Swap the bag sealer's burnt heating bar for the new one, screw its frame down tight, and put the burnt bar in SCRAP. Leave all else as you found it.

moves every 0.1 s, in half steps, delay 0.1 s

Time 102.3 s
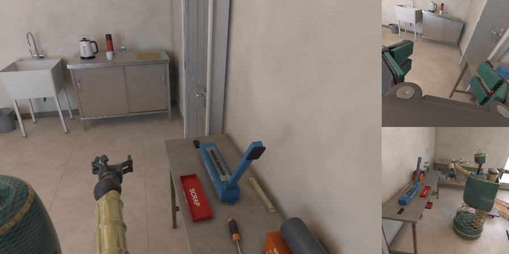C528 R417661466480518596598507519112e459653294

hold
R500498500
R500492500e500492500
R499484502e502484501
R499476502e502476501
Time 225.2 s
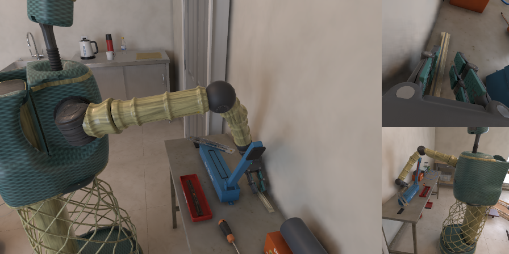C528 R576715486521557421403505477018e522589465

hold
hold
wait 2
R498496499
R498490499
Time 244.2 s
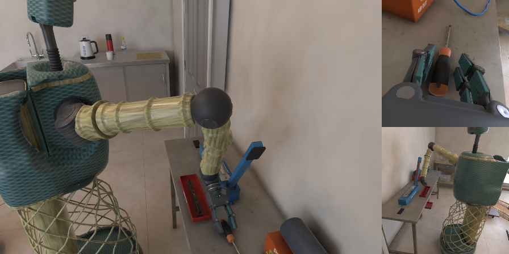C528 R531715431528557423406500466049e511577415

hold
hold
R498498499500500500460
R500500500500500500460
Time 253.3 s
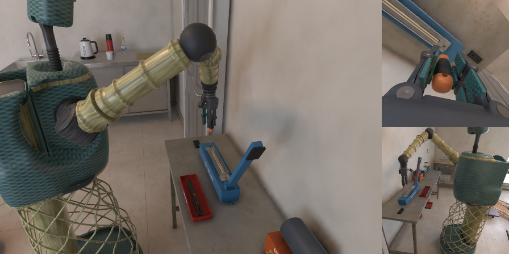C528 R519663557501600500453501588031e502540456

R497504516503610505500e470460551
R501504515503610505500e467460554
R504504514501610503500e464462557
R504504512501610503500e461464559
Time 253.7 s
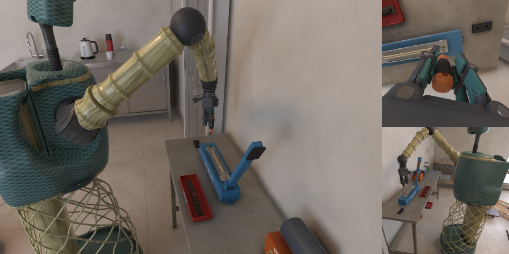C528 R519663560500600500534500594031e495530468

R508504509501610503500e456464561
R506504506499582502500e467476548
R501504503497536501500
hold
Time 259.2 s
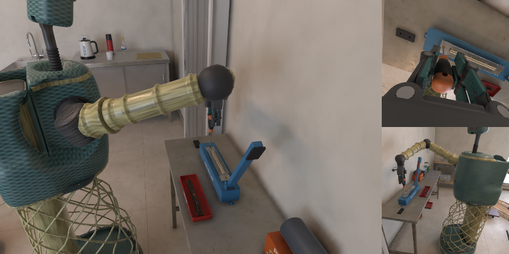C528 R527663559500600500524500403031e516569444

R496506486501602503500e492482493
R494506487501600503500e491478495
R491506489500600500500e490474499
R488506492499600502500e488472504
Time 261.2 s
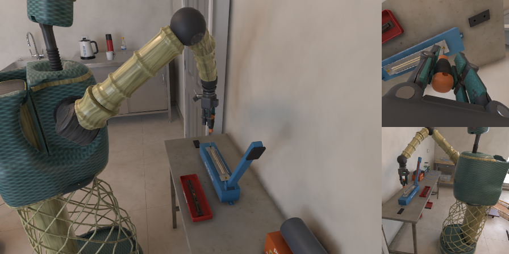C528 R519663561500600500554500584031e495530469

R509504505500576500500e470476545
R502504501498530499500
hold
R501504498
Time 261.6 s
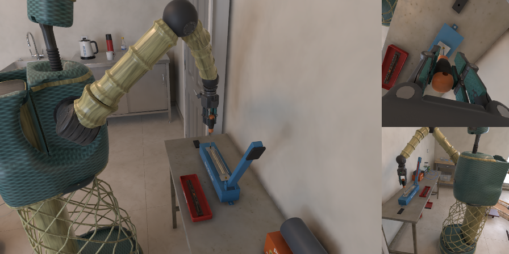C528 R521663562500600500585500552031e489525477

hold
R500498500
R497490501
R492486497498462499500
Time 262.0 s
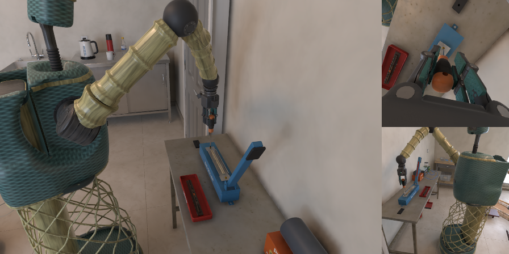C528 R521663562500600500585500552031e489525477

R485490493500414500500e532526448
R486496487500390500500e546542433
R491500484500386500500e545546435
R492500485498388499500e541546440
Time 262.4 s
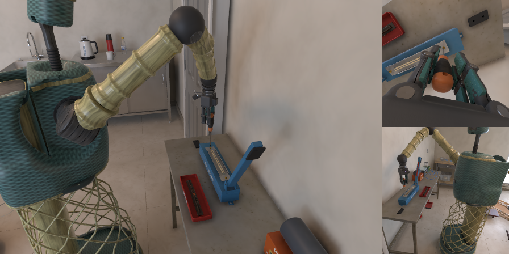C528 R518661560500600500537500593031e494529468

R494498485498390499500e536546444
R499500483500392500500e531546447
R504502482500396500500e529544451
R510500482501398498500e526544454
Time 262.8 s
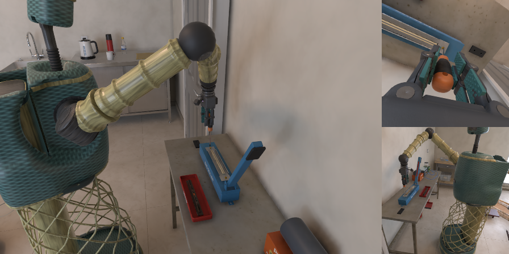C528 R518661557500600500455500589031e502540455

R511500487501396498500e524544460
R510498491498396499500e522542467
R513498494498398499500e520540473
R516500495501400498500e517538476
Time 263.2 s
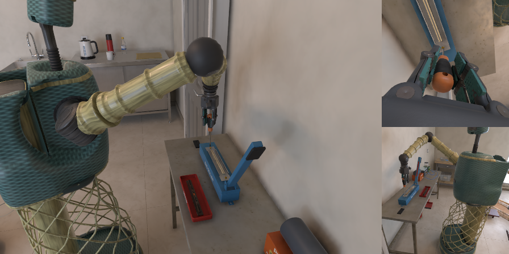C528 R520661554500600500405500531031e507549446

R516500497501400498500e515536480
R515500501500400500500e515536486
R515500507500402500500e515534492
R514500509501402498500e515532494
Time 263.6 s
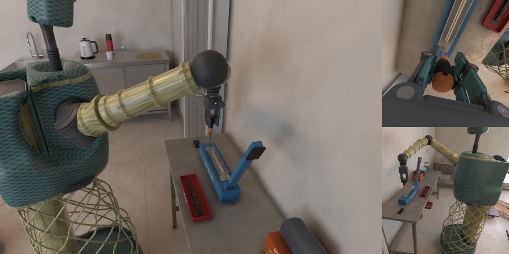C528 R524661554500600500410500456031e511557442

R513498511501400498500e513530498
R510498514501400498500e511528504
R508500515501400498500e511526504
R505500516499398497500e511526504
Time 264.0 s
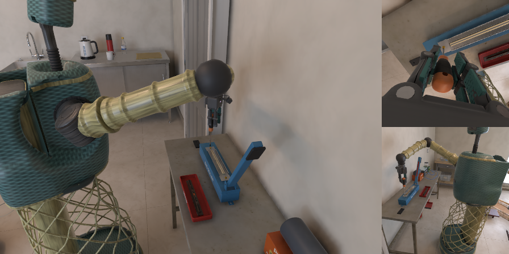C528 R527661556500600500465500406031e514564442

R502500520501398498500e511524512
R498500518500396500500e509524510
R494498517500396500500e509522510
R496500511501428498500e506516506
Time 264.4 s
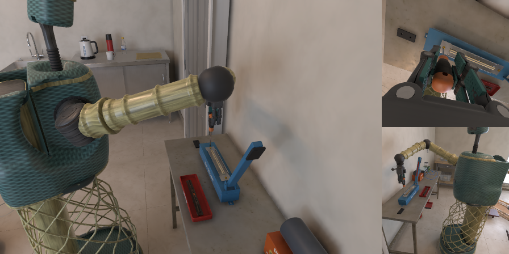C528 R527661560499600500542500409031e516570444

R499504504500472500500
R498506499500494500500
R500504500
R500506500
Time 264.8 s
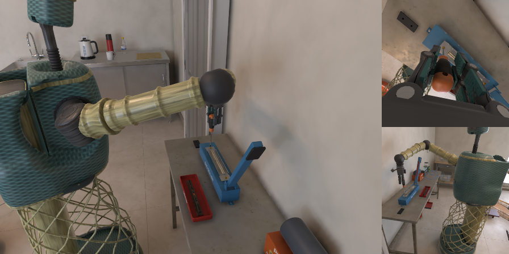C528 R527662561500600500562500421031e517572444

R497510501500502500500
R499508496500532500500
R501508490500574500500e496490494
R501506485501598503500e495488490
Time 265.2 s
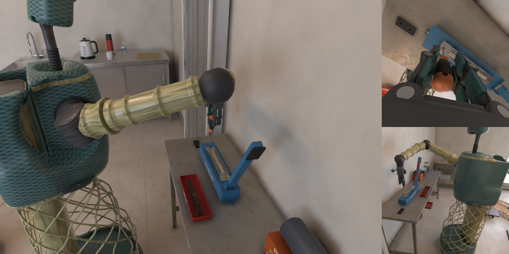C528 R527663560500600500547500412031e517571445

R497506484501602503500e492482491
R494506485501602503500e492480493
R492506487499600502500e491480495
R489506488499600502500e490478499
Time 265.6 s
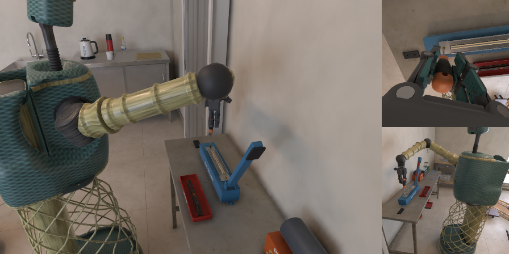C528 R527663557501600501472501404031e515567442

R489506490501600503500e489474501
R486506491501602504500e490472505
R485506493501602504500e489472507
R484506497499600504500e488472511
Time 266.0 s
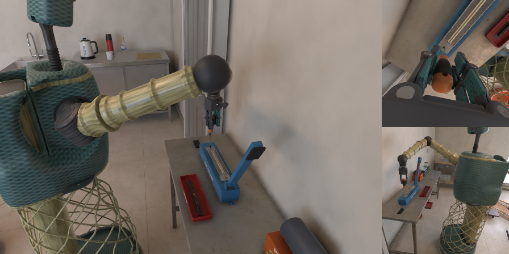C528 R524663554501600501413501450031e513561442

R484506499499600504500e488472517
R483506501499600504500e487470521
R484506505499600504500e487468525
R485506508499602504500e485466531
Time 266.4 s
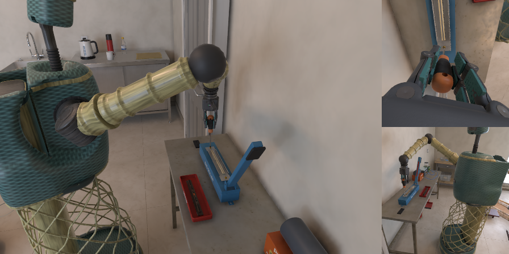C528 R521663554502600501403502523031e509554445

R486506510501604504500e484464535
R489506513501606504500e483466539
R491506514501606504500e480464542
R494506517501606504500e478464545
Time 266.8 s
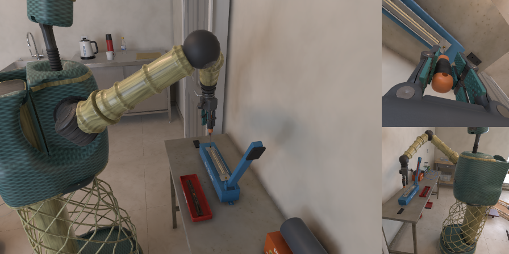C528 R519663556502600500449501586031e505545452

R498506518501608504500e476464551
R500506519501610503500e472462552
R505506516503614503500e468460550
R508506513503616503500e467462554
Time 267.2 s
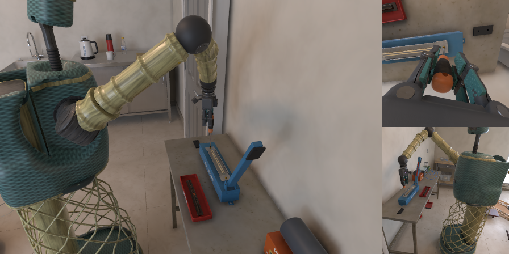C528 R518663560501600499528501596031e499536463

R513506513501616503500e464462557
R510506508500590500500e469470549
R506506502498544499500
hold
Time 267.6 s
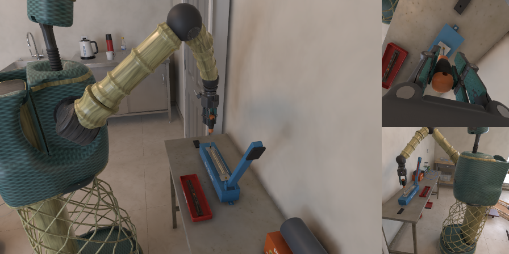C528 R521663562500600500585500553031e492528474

R501506498
hold
R498500499
R497492501
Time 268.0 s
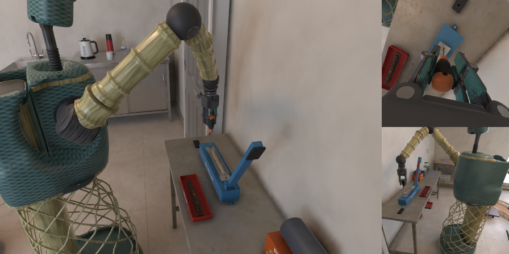C528 R521663562500600500586500551031e491527475

R492486497500474500500
R488488492500426500500e525522456
R487496487500396500500e539540439
R491500484500386500500e541546440
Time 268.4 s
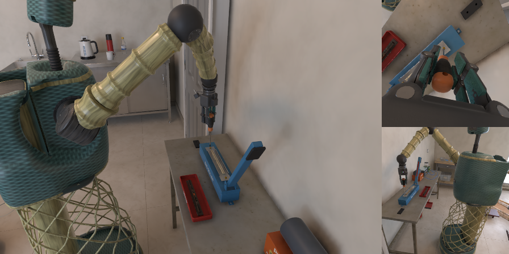C528 R519661561500600500561500579031e493528470

R492500485500388500500e537546441
R495498484499390497500e533546446
R498498482499392497500e530546449
R504500482500394500500e528544455
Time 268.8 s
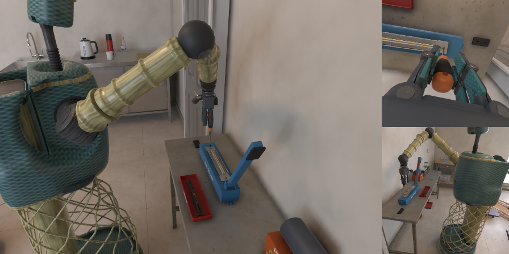C528 R518661558500600500480500598031e501539457

R508502484500396500500e525544458
R511500487501398498500e522542461
R510500489499400497500e520540467
R513498492498402499500e519538475
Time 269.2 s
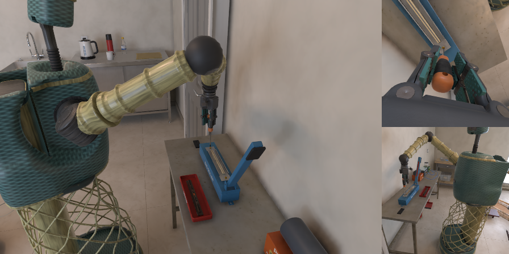C528 R520661554500600500416500555031e507548447

R516500495498402499500e518538479
R517500499501400498500e515536482
R515500501501400498500e513534486
R513498504500400500500e514532490
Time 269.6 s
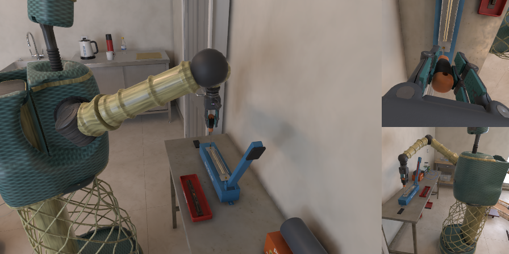C528 R523661553500600500402500482031e511557442

R514500509500400500500e514530496
R513502511501400498500e513530500
R510500514501402498500e512528502
R509498516501402498500e511526506
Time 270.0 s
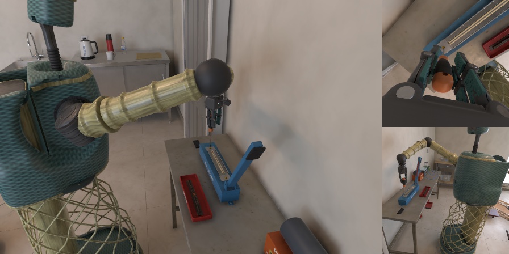C528 R526661555500600500442500419031e514564441

R507498517501398498500e510524508
R501500517500396500500e510524508
R498498518501396498500e509522510
R496500518501396498500e510524514
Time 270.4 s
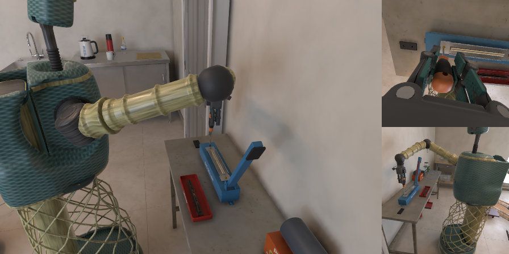C528 R527661559499600500516500401031e516569443

R495500515501414498500e508520509
R496502507500454500500
R499504502
R500504500
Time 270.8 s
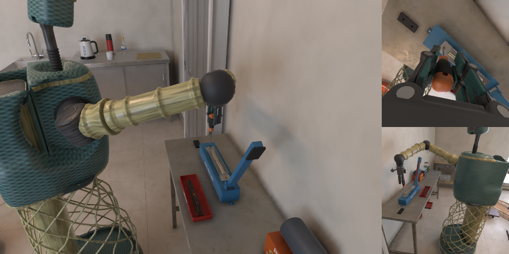C528 R527662561500600500561501421031e517573444

R500508500500500500500
R498510499
R499510497500516500500
R501508492500558500500e497494495
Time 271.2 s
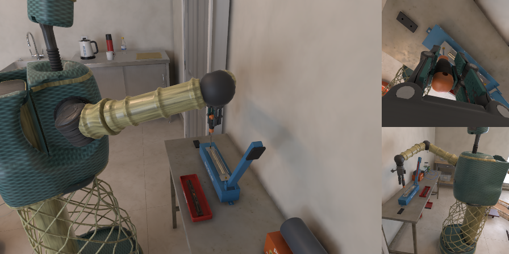C528 R527663561500600500560500420031e518573445

R500506487499590502500e496488494
R499506485501600503500e493484489
R497506484501602503500e492482491
R494506485501602503500e492480493
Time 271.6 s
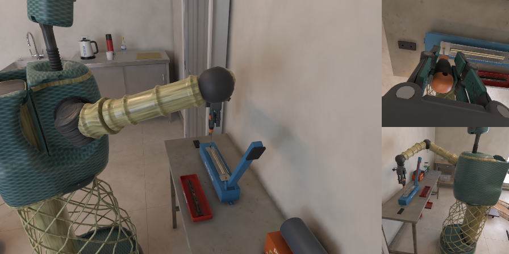C528 R527663558501600501499501400031e516570443

R492506487501602503500e491478495
R489506488499600502500e490476499
R487506489501600503500e489476501
R486506491501602504500e490476503
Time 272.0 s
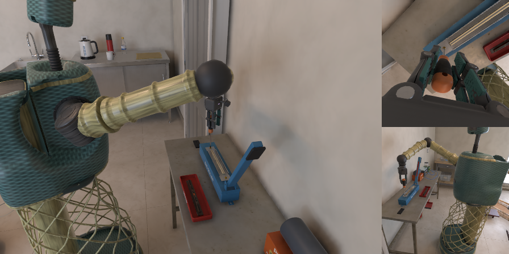C528 R525663555501600501430501428031e514565442

R485506493499602504500e490474509
R484506497499600504500e489472513
R483506501499600504500e488470517
R482506502499602504500e488470523
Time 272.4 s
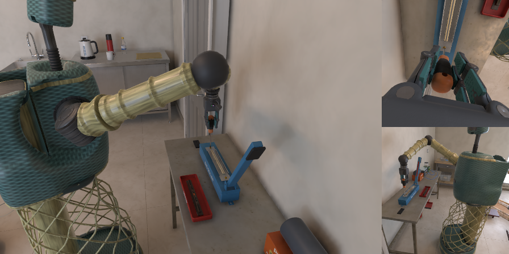C528 R522663554501600501400501496031e512558442

R484506505499602504500e487468525
R487506508501600504500e486468529
R488506511501602504500e485468533
R489506513501604504500e483466539
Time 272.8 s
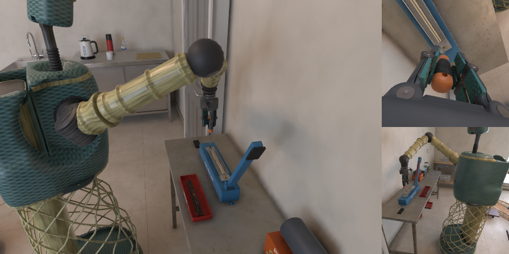C528 R519663555502600500426501567031e508550447

R490506518501606504500e481464542
R494506519501608504500e480464546
R498506518501608504500e478464547
R502506518503612503500e474464546
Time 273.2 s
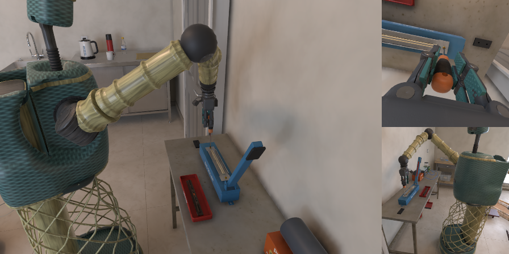C528 R518663559501600499497501600031e503541457

R507506517503616503500e470462551
R510506514501616503500e467460554
R511506512500608500500e465464554
R509506505500568500500
